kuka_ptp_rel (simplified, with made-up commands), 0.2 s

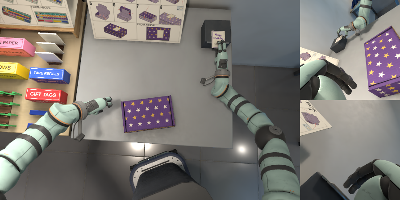R joints 36 41 -56 47 -55 -63 166, 628 -459 857, 81 -34 -47, 43 -19 88, 24, tips 13 21 104, 18 58 105, 4 58 105. L joints 104 44 -130 85 7 25 76, 523 94 946, 3 -8 -100, -26 96 -9, 22, tips 13 -22 105, 17 -57 105, 3 -57 105. Torso joints 306. Base. Camera 347 -28 1745, 18 -6 -98, -35 -94 0

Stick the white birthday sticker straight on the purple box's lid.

R: PTP_REL {A1 0.33, A2 -0.27, A3 -0.14, A4 -0.85, A5 -0.30, A6 0.25, A7 0.42}
R: GRIP(23.7)
L: PTP_REL {A1 -0.03, A2 -0.02, A3 0.00, A4 -0.07, A5 -0.01, A6 0.06, A7 -0.01}
L: GRIP(22.5)
